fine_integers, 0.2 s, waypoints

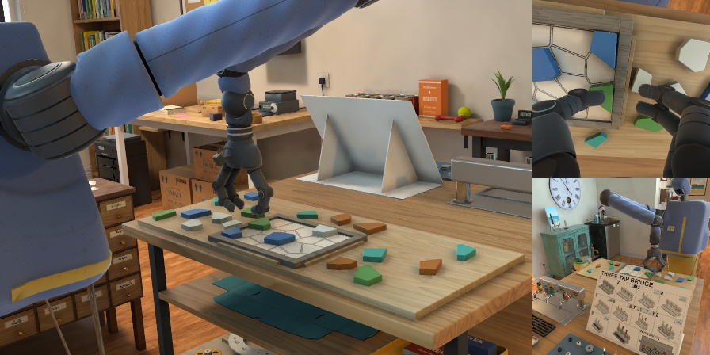R 559 -19 901, 1 1 -100, -15 99 1, 48, tips 0 -36 159, 15 35 161, -15 35 161. Camera -274 -1321 1341, 55 80 -23, 81 -58 -6
55929,-1892,90099,-2407,31257,212,4823,0,-3615,15889,1517,3461,16084,-1517,3457,16086

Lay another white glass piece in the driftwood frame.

52970,2032,90056,-3106,31273,263,4820,0,-3556,15894,1517,3472,16047,-1517,3473,16099
